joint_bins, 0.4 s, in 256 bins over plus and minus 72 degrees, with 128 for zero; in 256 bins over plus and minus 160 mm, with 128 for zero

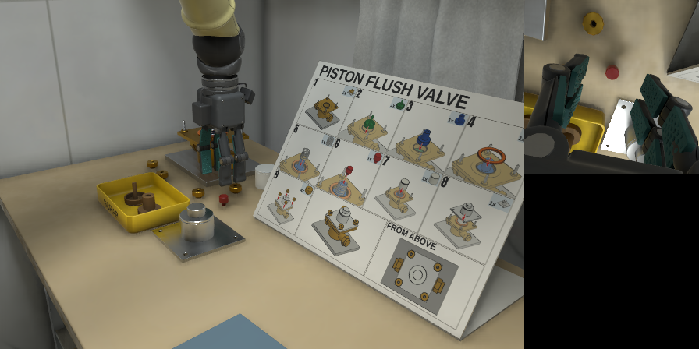R joints 126 -2 28 91 -32 -42 42, 771 40 74, -1 0 -100, 2 -100 0, 58. Torso joints 596. Camera 332 -757 437, 51 77 -38, 83 -55 0

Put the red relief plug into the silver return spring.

125 127 127 127 128 130 129 63 128
